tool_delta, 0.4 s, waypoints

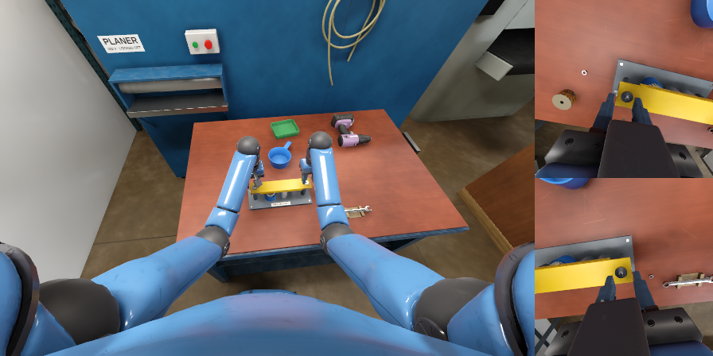R 178 703 482, 0 100 0, 99 0 16, 34. L -62 703 460, 0 100 0, 99 0 16, 34. Base. Head 0 55. Camera 845, 0 82 57, 100 0 0

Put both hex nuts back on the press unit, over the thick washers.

R446551499499502446489 L500424499500500446493 B500500500
